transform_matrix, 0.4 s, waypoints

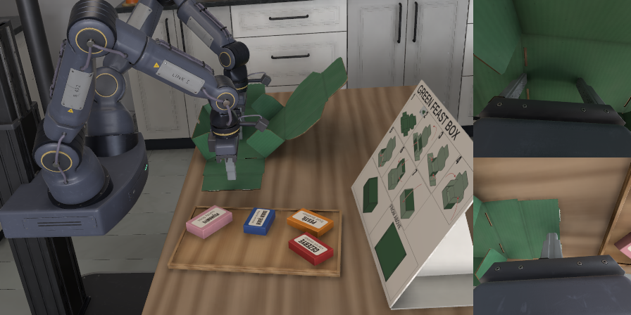R 452 -151 39, 0 13 -99, 0 -99 -13, 0. L 447 187 15, 0 0 -100, 1 -100 0, 100. Base. Camera 615 -1375 699, -11 89 -45, 99 8 -8
right matrix: 1.000 0.003 0.005 0.452 0.002 -0.991 0.134 -0.151 0.005 -0.134 -0.991 0.039; gripper: 0.000
left matrix: 1.000 0.006 0.001 0.447 0.006 -1.000 0.002 0.187 0.001 -0.002 -1.000 0.015; gripper: 0.100
base: 0.000 0.000 0.000

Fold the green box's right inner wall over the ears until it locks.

right matrix: 1.000 0.002 -0.002 0.448 0.002 -1.000 0.001 -0.179 -0.002 -0.001 -1.000 0.023
left matrix: 1.000 0.002 -0.003 0.447 0.002 -1.000 -0.001 0.186 -0.003 0.001 -1.000 0.003
